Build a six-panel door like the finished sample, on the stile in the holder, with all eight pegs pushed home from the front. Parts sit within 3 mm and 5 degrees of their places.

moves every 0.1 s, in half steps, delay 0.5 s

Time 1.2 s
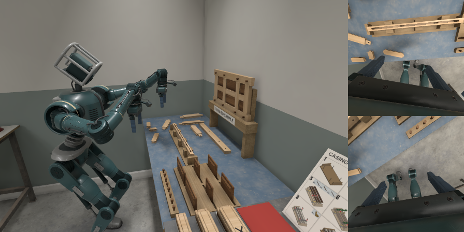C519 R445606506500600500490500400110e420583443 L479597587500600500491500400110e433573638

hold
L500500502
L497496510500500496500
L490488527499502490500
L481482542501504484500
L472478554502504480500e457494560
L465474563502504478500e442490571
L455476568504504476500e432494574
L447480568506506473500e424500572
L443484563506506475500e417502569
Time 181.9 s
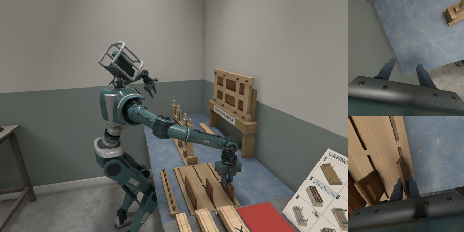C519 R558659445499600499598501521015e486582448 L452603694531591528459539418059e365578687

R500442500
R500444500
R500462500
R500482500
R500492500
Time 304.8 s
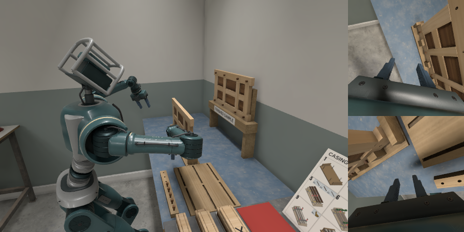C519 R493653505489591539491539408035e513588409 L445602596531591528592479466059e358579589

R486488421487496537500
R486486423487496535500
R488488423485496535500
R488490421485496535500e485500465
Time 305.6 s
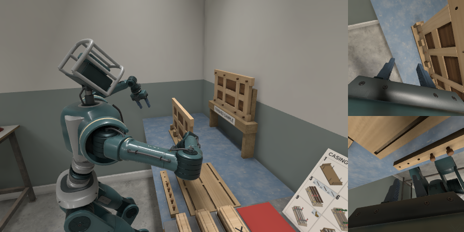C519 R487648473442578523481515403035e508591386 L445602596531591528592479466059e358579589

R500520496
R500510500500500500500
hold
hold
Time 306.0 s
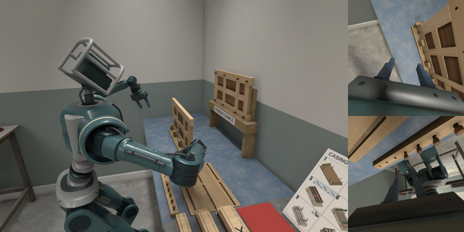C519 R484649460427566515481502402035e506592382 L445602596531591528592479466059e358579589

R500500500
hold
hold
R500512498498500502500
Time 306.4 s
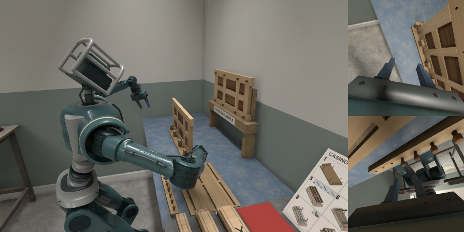C519 R484652459425565514482500402035e506594383 L445602596531591528592479466059e358579589

R500524498498498504500
R500538498
R500542500500500500489
R500534500
R500522500
R500510500500500500500
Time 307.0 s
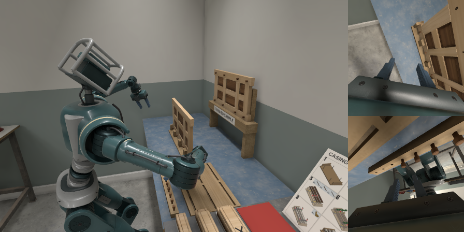C519 R484655459424564513483499402035e506595384 L445602596531591528592479466059e358579589

R500504500
hold
R500500500500500500476
hold
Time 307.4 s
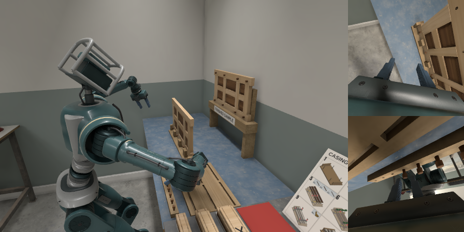C519 R484662459424564513483499401024e506598385 L445602596531591528592479466059e358579589

hold
hold
hold
hold
R500498500
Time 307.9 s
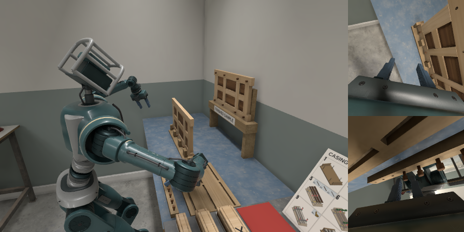C519 R484662459424563513483499401019e506598385 L445602596531591528592479466059e358579589

R500486500
R500472500
R500458500
R500450500e501476490
R500460500e501478492
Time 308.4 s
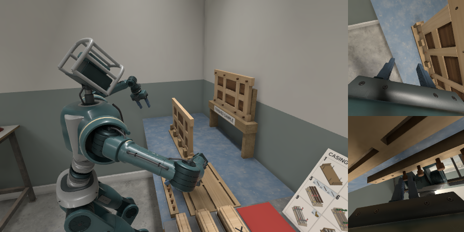C519 R484662459424563513483499401011e506598385 L445602596531591528592479466059e358579589

R500476500
R500490500
R500496500
hold
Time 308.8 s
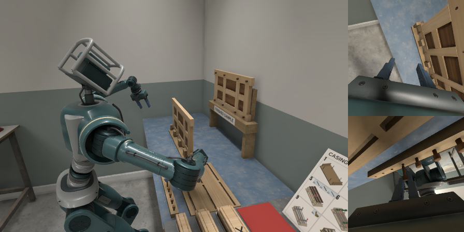C519 R484654459424564513483499401011e506595383 L445602596531591528592479466059e358579589

hold
R500500502502500496500
R503498508501500490500
R504502520503500482500
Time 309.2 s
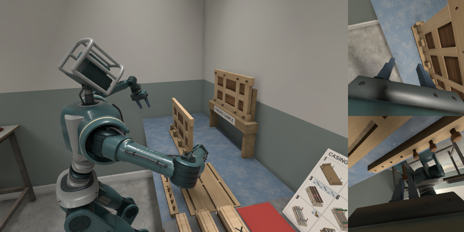C519 R484651459424563513483499401011e506593383 L445602596531591528592479466059e358579589

R505506532506498475500
R505510542508498469500
R508512550507498463500
R508512554507498461500
R510510553507496461500
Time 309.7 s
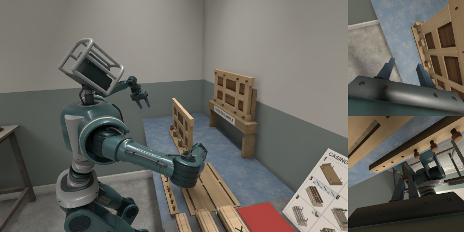C519 R485651461428569513483501401011e506592383 L445602596531591528592479466059e358579589

R510510553505496461500e516482545
R510510553505496461500e516478547
R510510551505496461500
R508510550503496462500
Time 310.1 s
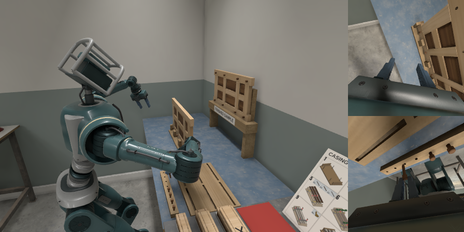C519 R486653470447583516486510401011e509591389 L445602596531591528592479466059e358579589

R510508551501496460500
R510508551501494460500
R510508551501494462500
R510506549501494462500
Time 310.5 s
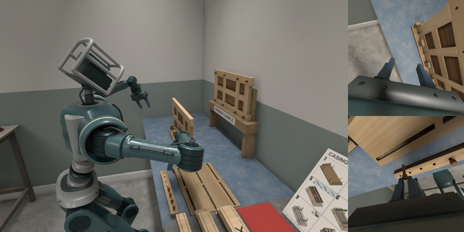C519 R489656483475595518495517402011e512587399 L445602596531591528592479466059e358579589

R510506549499494460500
R510506551499494460500
R510504551497496462500
R510504551497496462500
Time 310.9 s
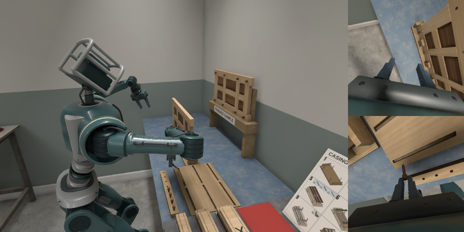C519 R490658492498598518503518402011e513584413 L445602596531591528592479466059e358579589

R510504551495496460500e475492588
R510504551495494460500e467492591
R512502551493496460500
R516504549493496464500
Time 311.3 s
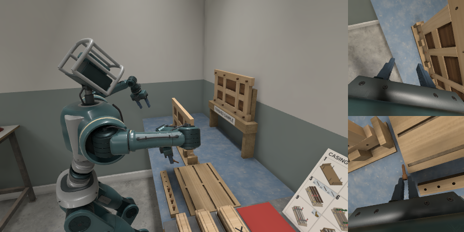C519 R492659503525595517511515402011e512583430 L445602596531591528592479466059e358579589

R525508540494498470500
R534510527496498478500
R533510515
R527508508500498496500
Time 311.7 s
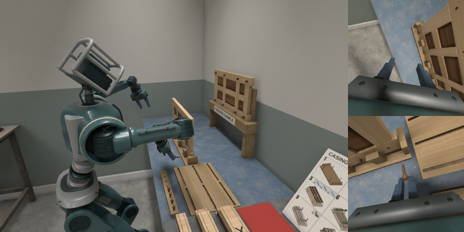C519 R495659514551585515518506402011e505582448 L445602596531591528592479466059e358579589

R518506503
hold
R504500500
hold
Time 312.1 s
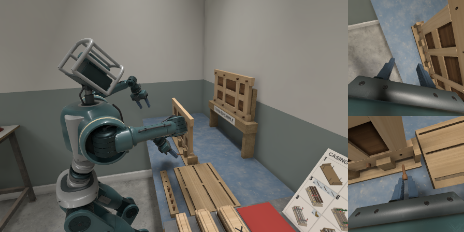C519 R501661520563576513520500402011e501584456 L445602596531591528592479466059e358579589

hold
hold
hold
R512506503500500496500
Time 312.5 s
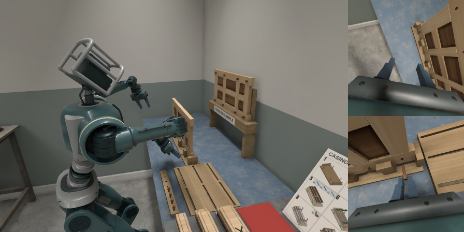C519 R503662521564576513520500402011e501585456 L445602596531591528592479466059e358579589

R524510504501502492500
R526508504e498502502
R520502504500500498500e500494500
R518498505
R516500503
R512500501
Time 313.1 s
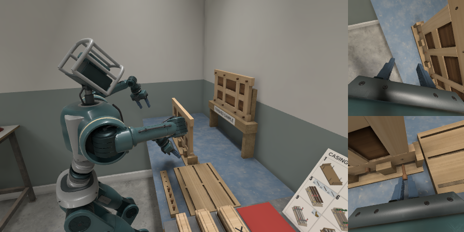C519 R505663521565575513520500402011e501586456 L445602596531591528592479466059e358579589

hold
R500500500
hold
R502500500
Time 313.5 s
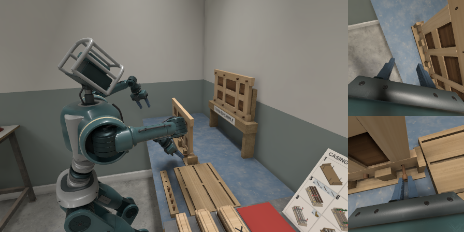C519 R510663522567573513520499402011e501585456 L445602596531591528592479466059e358579589

R516500503
R531500508
R531500508
R520500504
hold
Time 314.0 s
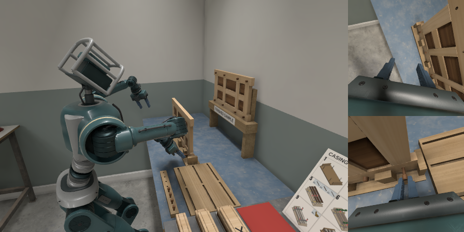C519 R511663522567574513520499402011e501585455 L445602596531591528592479466059e358579589

hold
hold
R504500502500500500514
R502500500500500500511
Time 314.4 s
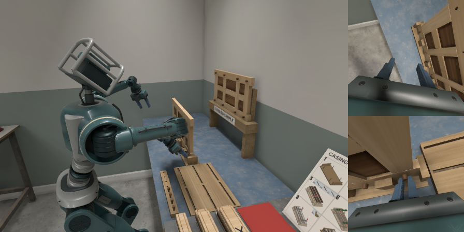C519 R516663523566574513520499402011e501586455 L445602596531591528592479466059e358579589

hold
hold
hold
hold
hold
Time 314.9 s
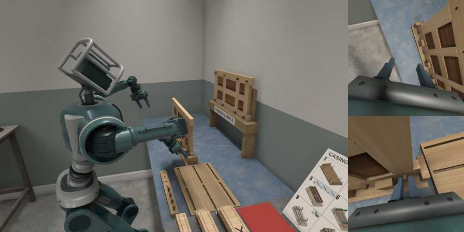C519 R516663523566574513520499402022e502586454 L445602596531591528592479466059e358579589

R476490496 L506508477492500503476
R455476486e500478502 L514516451484500505500
R463462459496498502500e516458479 L524526420480500506500
R488452429495494506500e530448445 L530532399477500508500
R511446411493494507500 L533534387475500508500
R520448406493494507500 L533534389477500508500
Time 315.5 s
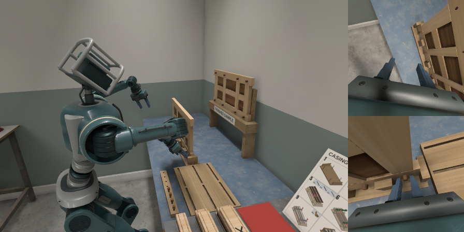C519 R514663523566574513520499402022e502585454 L446603594531592526592479466053e359579589

R524450406493494507500 L531534389477500508500
R526450406495494506500e520448396 L531534389475500510500
R527450408493494507500e511448393 L533534389475500510500
R527448408493494507500e503454387 L533534389475500508500
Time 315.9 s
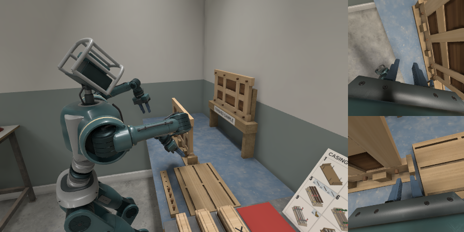C519 R510653510563576513523497403022e507575445 L452609575526596511593478470035e370580592

R526450406493494507500e494462380 L533532389475500508500
R526450406493494507500e484466379 L531532389475500510500
R525452408493494507500e476474376 L531532389475500510500
R525450408493492507500e464480379 L531532391475500510500
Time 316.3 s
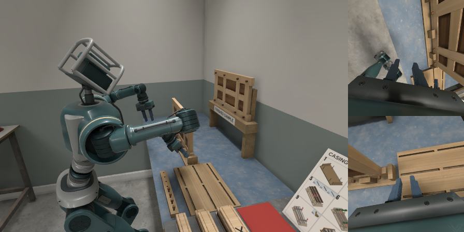C519 R515643491559579512528494404022e511565423 L458616551520598494594480474035e386583593

R525450408495492506500e454488377 L533532389475500510500
R527450408495494506500 L533532389475500510500
R527450408493494507500 L533532389475500510500e571536458
R524450406493494507500 L533530391475500510500e568534452
